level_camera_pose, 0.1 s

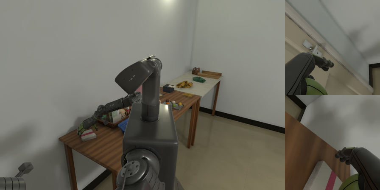R -394 775 1197, -21 93 30, -81 0 -58, 96, tips 15 -21 118, 21 115 119, 4 115 120, -12 116 117, -28 113 96. L -430 524 320, -18 98 1, 98 18 -6, 96, tips 15 9 124, 24 -103 125, 7 -103 125, -9 -40 66, -21 -39 59. Base. Camera 830, 1 36 93, 100 -2 0
R401694549479593530419500442096t500500500i500500500m500500500r500500500l500500500 L392631330482598501598518494096t500500500i500500500m500500500r500500500l500500500 B500500500

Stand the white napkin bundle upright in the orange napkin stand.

R401701549479593531419500442096t500501500 Lr500500499
